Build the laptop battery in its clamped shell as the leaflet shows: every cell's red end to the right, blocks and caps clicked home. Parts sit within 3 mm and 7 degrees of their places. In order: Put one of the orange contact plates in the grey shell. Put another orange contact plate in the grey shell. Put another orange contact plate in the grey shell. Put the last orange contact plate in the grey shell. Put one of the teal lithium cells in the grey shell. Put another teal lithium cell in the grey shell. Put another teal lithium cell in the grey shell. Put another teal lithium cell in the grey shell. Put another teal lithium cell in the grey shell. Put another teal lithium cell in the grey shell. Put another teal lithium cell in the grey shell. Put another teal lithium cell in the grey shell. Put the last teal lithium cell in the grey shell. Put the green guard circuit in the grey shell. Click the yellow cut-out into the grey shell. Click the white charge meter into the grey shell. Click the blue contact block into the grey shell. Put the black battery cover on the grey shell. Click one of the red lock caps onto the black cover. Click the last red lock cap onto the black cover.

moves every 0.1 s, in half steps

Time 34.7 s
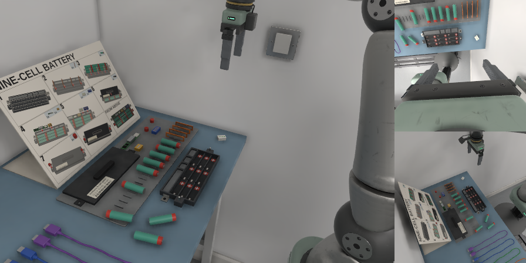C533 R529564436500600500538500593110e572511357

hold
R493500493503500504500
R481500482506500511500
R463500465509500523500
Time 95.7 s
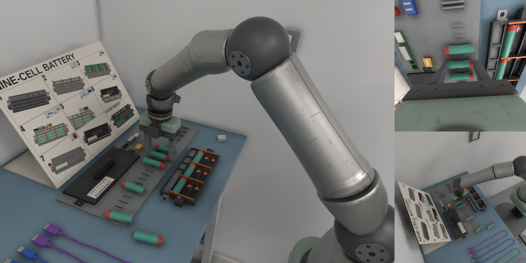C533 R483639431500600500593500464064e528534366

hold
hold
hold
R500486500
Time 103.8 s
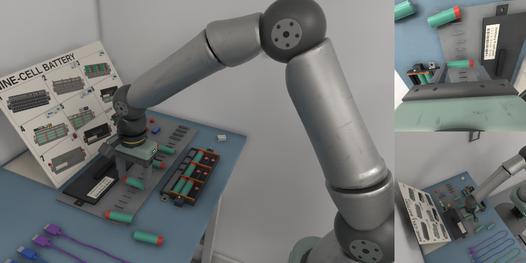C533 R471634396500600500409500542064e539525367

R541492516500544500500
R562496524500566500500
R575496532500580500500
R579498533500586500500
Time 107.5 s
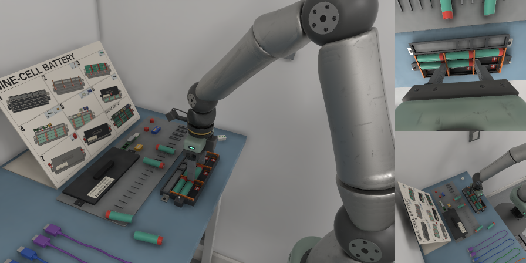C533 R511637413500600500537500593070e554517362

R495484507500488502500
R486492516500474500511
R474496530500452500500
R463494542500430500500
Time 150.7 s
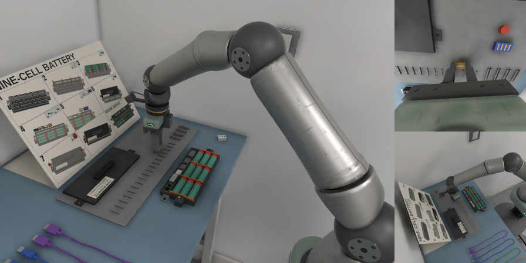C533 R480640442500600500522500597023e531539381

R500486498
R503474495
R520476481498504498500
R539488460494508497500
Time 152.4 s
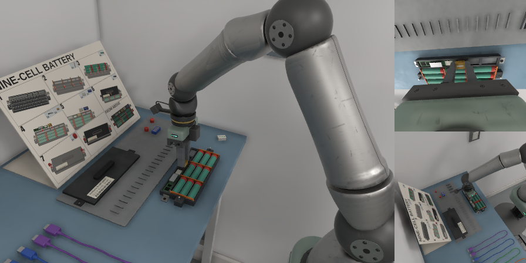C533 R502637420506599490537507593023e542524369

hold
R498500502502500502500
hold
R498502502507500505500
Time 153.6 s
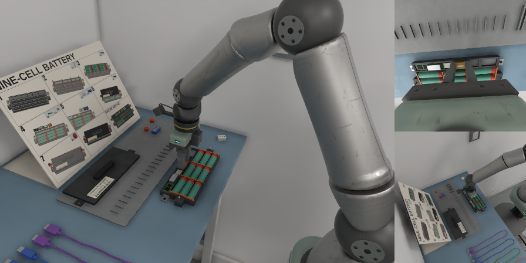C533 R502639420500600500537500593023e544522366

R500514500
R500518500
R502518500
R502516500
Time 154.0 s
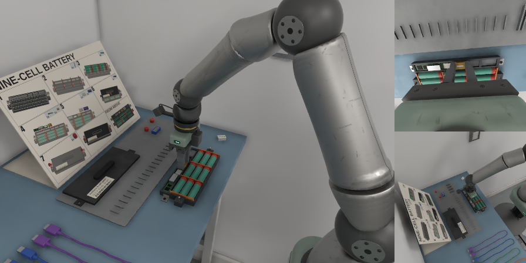C533 R501639420499600500537500593023e544522366

R502508500
R502500500
R502498500
R502496500
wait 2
R500500500
hold
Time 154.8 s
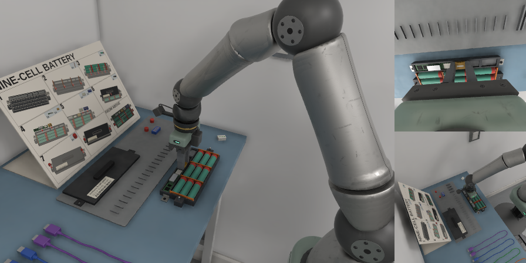C533 R501639420500600500537500593023e544522366

hold
hold
R500500500500500500510
R500500500500500500506
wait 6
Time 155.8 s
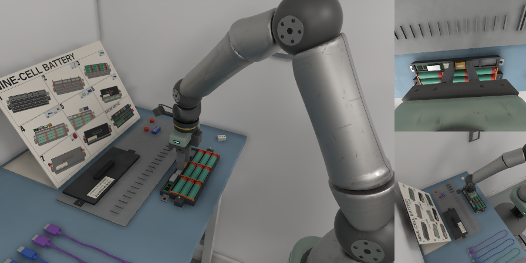C533 R501639420500600500537500593029e544522366

R502486500
R504472501500502500515
R512476514502510502500
R523488531503520504500
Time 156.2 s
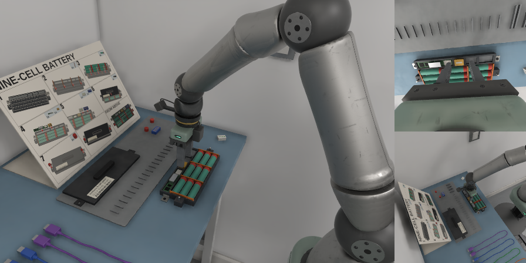C533 R503635422499600501540500592044e546521365

R545492558503538508500
R562494584505556509500
R572496597509564509500
R574498599511564509500
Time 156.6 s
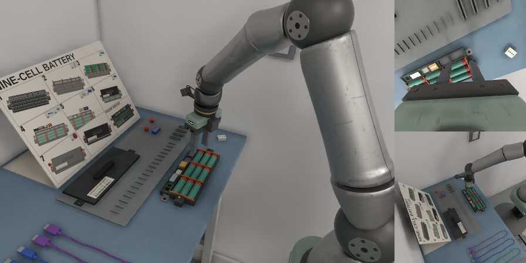C533 R515634438494600506571500570044e549521369

R579500600511566509500
R576502598511564507500
R562502582511552505500
R547504562510540503500
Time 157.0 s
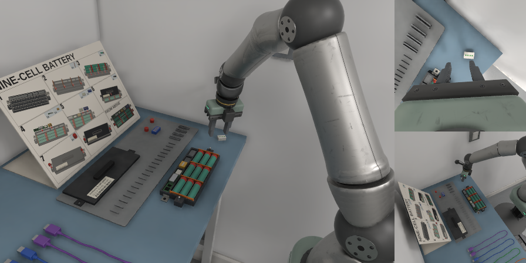C533 R531634459494598517595500531044e550524377

R527508535506522501500
R508512513
R500508502
R500504498500500500500
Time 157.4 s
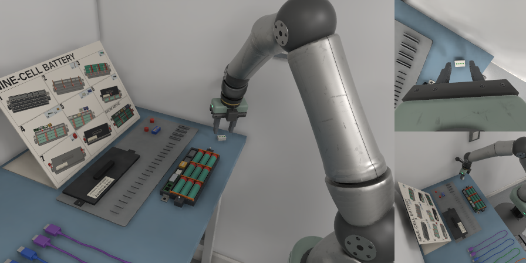C533 R534636464495598520598500521044e549526379

hold
R500500500
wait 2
R500508500
R498516500500502500500
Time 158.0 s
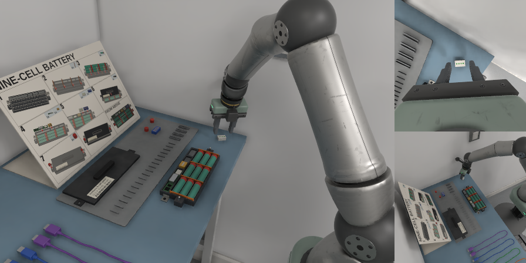C533 R534636464495598520598500521044e549526380

R498520502
R498520502
R500516502
R500510500
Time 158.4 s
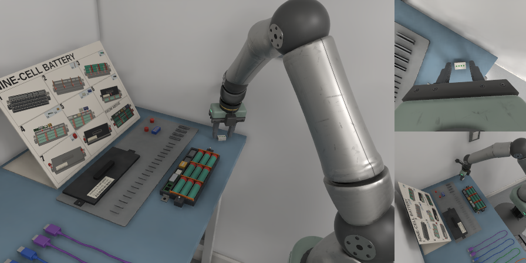C533 R534641464496598520598500520044e547528382

R500504500
hold
R500500500500500500474
hold
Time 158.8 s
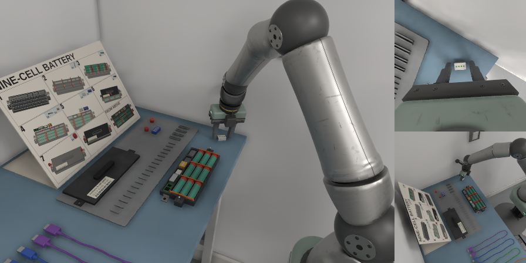C533 R534641464496598520598500520032e547528382

hold
hold
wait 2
R500488500
R498478500500498500500
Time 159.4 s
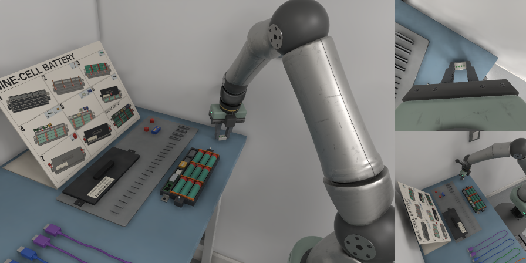C533 R534640464496598520598500520027e547528381

R492480497500488500500
R481486495500472498500
R468494490500448500500
R456504486500430500500
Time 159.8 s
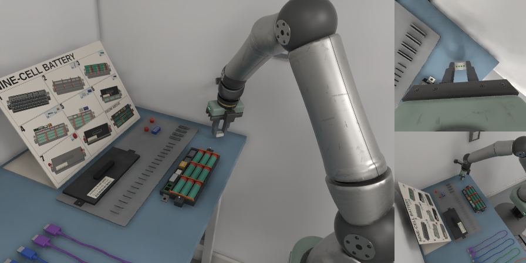C533 R530637463492598519591500542027e550526381

R451506485500422500500
R449504483500420500500
R457504484500428500500e510506517
R464506485500438500500
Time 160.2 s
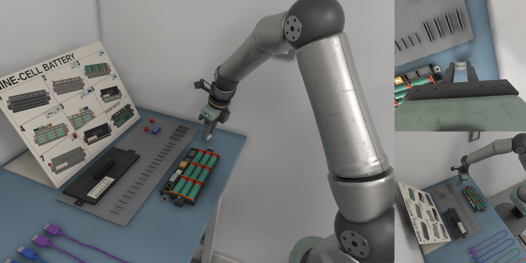C533 R519638459483598511553499585027e554526385

R477508491500462502500
R492508497498486502500
hold
R500502500500500500500
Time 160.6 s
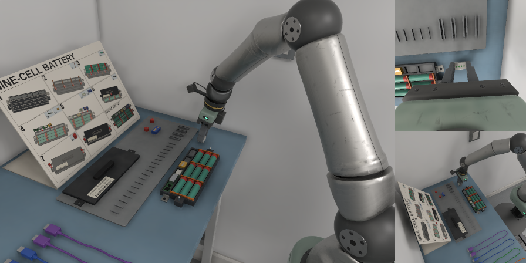C533 R516640458481598507537500593027e555528387

hold
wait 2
R502502500500500498500
R502506500
R500508500
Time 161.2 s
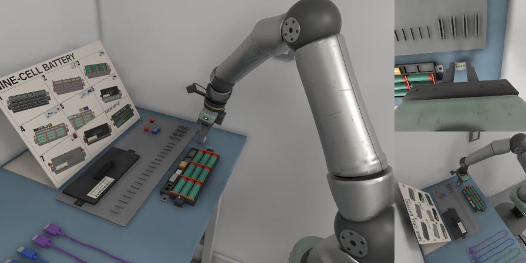C533 R516640458481598507537500593027e555528387

R500506500
hold
hold
R500502500500500500510
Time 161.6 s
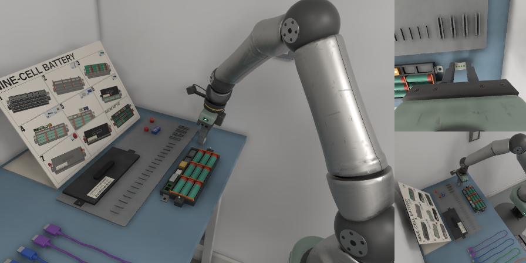C533 R516641458481598507537500593027e554528387

R500502500500500500506
hold
hold
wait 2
R502488500
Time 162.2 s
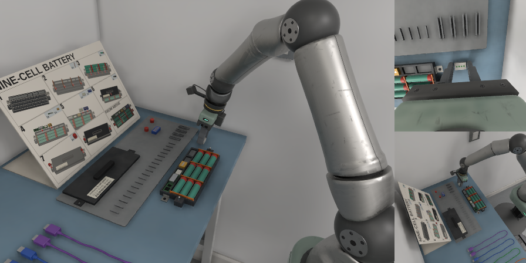C533 R516641458481598507537500593033e554528388

R502478500499500496500
R502476500494500483500
R500478500488500471511
R500488500490500475500
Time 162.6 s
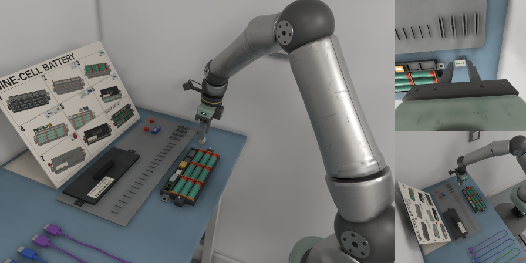C533 R517636458493600503537500593044e550529386

R502500500494500485500
R502502500497500492500
hold
hold
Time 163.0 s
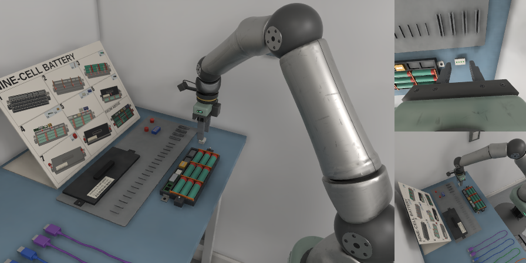C533 R517636458500600500537500593044e547531386

hold
hold
R498508500
R498516500
R500520500500498500500
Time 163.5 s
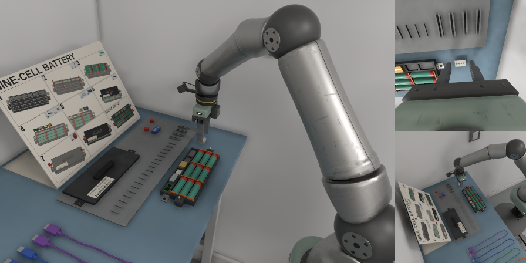C533 R517639458500600500537500593044e547532387

R500518500
R500516500
R500510500
R500504500
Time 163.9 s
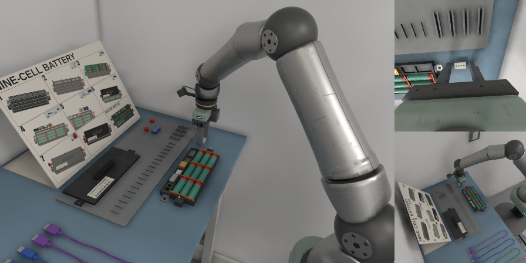C533 R517641458500600500536500593044e546533388

hold
R500500500500500500474
hold
hold
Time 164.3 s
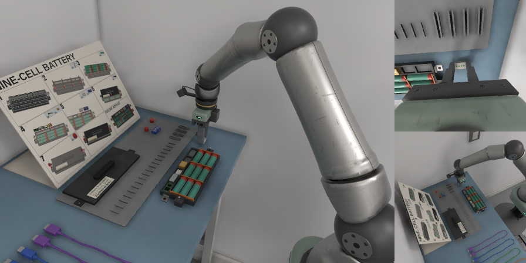C533 R517641458500600500536500593027e546533388

hold
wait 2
R500490500
R500478498
R494476487498500500500
